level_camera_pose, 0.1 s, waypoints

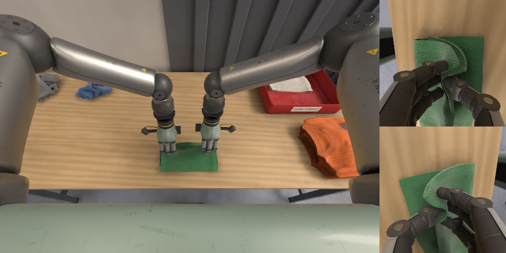R 79 620 289, -1 97 -26, 0 -26 -97, 3, tips 0 -9 145, 23 1 145, 0 12 147, -23 1 146. L -87 620 277, 1 96 -26, 0 26 96, 4, tips 0 11 145, 23 -2 146, 0 -11 148, -23 -4 147. Base. Head 0 57. Camera 1498, 0 84 54, 100 0 0
R520655322499597474500474403003t500500500i500500500m500500500r500500500 L478655319501596474500526596004t500500500i500500500m500500500r500500500 B500500500 E500500

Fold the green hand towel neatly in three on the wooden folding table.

R520660328500597477500477403000t500510495i500498499m500493497r500497498 L478660325500597476500524597000t500488495i500503499m500508497r500505498 E498500
